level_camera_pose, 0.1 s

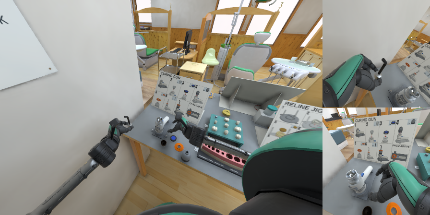R 65 493 404, -60 74 31, 46 -1 89, 37, tips 15 11 124, 15 83 126, 6 43 74, -10 40 66, -21 39 60. L -163 432 359, 50 57 65, 79 1 -62, 9, tips 15 -31 124, 15 -65 125, 7 -45 65, -10 -42 58, -22 -41 53. Base. Head -20 40. Camera 612, 0 65 76, 100 0 0
R516623351440574531546499589037t500500500i500500500m500500500r500500500l500500500 L459608340550557565579501438009t500500500i500500500m500500500r500500500l500500500 B500500500 E500500

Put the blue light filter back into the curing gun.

R523634348442575530546500589037 L459608340550557565579501438000t500494499i501506499
